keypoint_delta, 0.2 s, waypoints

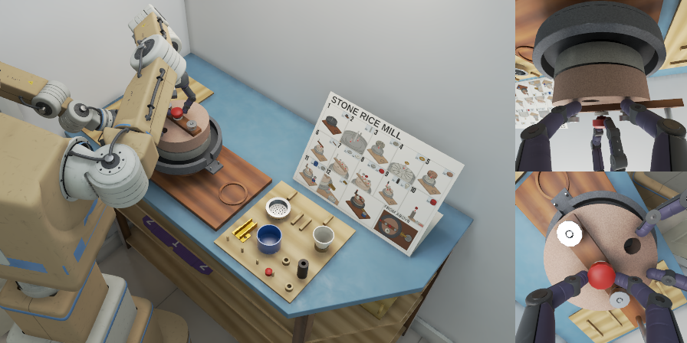R -233 1004 1077, 0 100 -1, -99 0 -16, 28, tips 0 -22 146, 0 22 146. L -298 1030 1035, 70 58 43, -52 0 85, 50, tips 0 33 146, 0 -33 146. Base. Camera 1229, 0 77 64, 100 0 0

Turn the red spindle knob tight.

R499500498495501483505501518t500499500i500501500 L500502500498501503502500495t500500500i500500501 B500500499
